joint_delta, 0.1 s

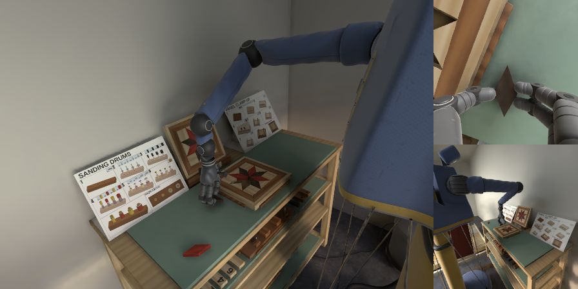R joints 88 16 -118 100 -62 -7 74, 673 17 36, 0 0 -100, -15 99 0, 32, tips 0 -29 159, 15 25 160, -15 25 160. Torso joints 883. Camera 132 752 773, 49 -74 -46, -86 -51 -10

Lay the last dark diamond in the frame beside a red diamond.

R522515507529486509485485t500507497i500495498m500495498
